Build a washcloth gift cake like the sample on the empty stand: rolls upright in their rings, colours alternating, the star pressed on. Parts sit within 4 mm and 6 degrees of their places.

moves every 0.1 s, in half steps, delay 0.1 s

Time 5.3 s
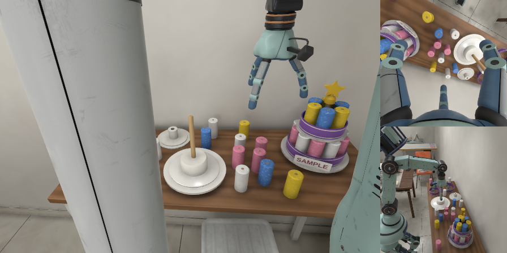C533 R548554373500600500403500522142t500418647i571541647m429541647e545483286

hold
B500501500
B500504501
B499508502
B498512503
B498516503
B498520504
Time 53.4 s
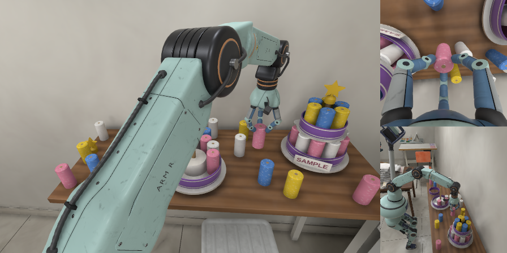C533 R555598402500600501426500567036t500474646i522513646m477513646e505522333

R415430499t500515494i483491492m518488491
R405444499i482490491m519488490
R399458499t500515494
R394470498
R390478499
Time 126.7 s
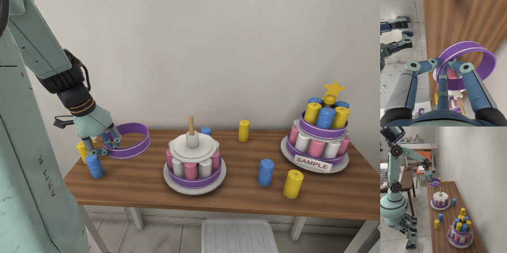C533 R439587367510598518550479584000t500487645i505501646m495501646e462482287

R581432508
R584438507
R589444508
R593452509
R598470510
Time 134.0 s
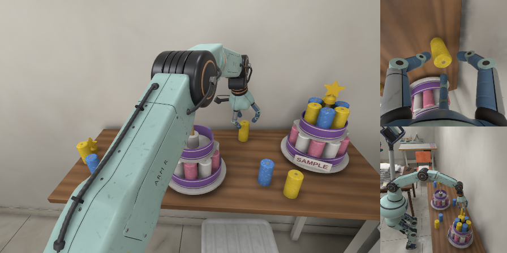C533 R550613432523596519567471568058t500463647i533519647m468519647e497533345

R500516498
Rm498501500
R500500500i501500500m499501500
Rt500506500i495497500m505497500
Rt500512500i490494500m510494500
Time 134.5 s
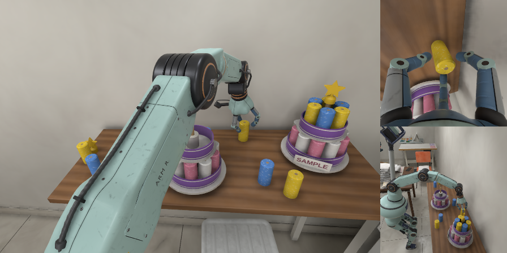C533 R550617432523596519567471568056t500464647i531518647m469518646e498534345

Rt500512500i490494500m510494500
Rt500505500i493496500
Rt500503498i494497497m506497497
Rt500509495i487492493m514493493
Rt500516492i480489489m520489489
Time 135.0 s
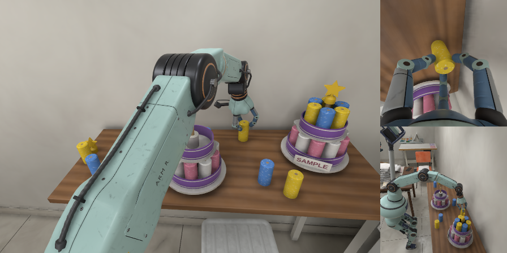C533 R550617432523596519567471568038t500474647i524514647m476513647e498534345

Rt500515494m519490491
R500496500i481490491
R500480500
R497462495
R482446480i481491491
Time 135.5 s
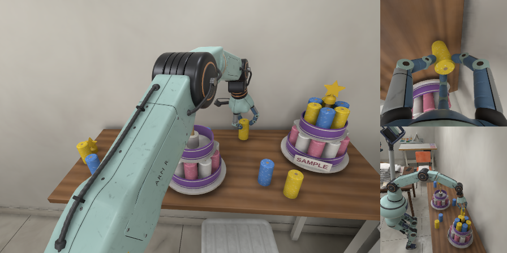C533 R550614432523595519567470568036t500475646i524513646m477513646e497533345

R468434463
R459428451
R453428446499500502500
R450430442
R447432439
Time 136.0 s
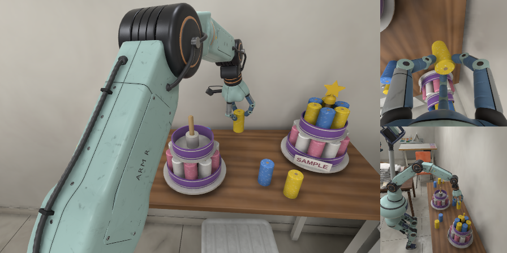C533 R540596420522596520567470568036t500475646i523513646m477513646e490514335

R445434438496500501500
R445434440
R447436439
R447436437497500503500
R447436437
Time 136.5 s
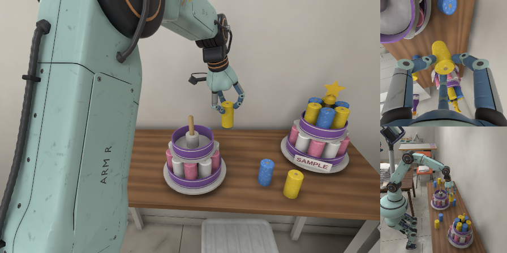C533 R526578403522596519567471568036t500475646i523513646m477513646e479496317

R447436439
R445436440
R445436440497500503500
R448438441
R453446446
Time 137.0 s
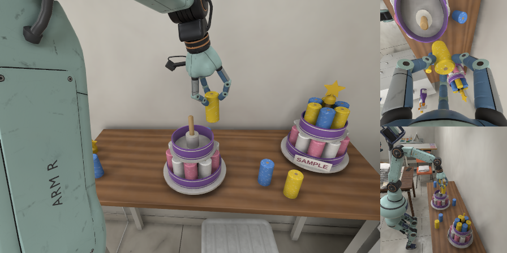C533 R511561386521596518567473569036t500475646i523513646m477513646e469486297

R465478461
R480508478499502502500
R492514492
hold
R500500500
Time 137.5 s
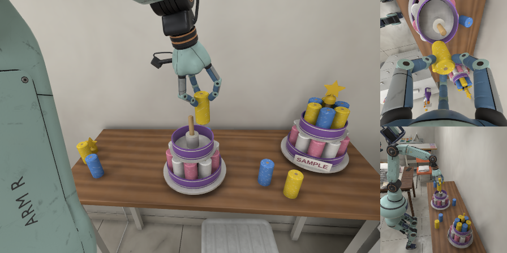C533 R505558379520596517568474568036t500475646i523513646m477513646e465483287

hold
R500504500
R502518500499500502500
R502536500
R502548501
R500550500
